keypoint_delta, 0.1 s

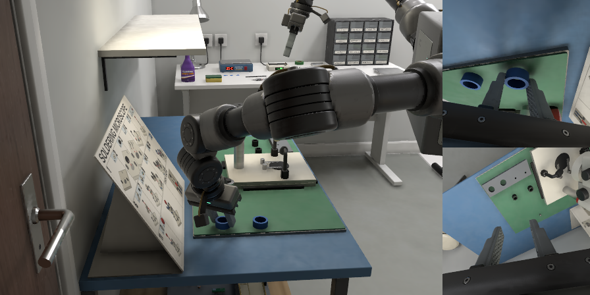R 211 257 1469, -28 95 -11, -14 -15 -98, 42. L 1 547 921, 22 87 44, -90 1 44, 34. Camera 1360, 0 37 93, 100 1 0

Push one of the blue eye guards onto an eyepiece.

R500500500 L510468510502500496482503506
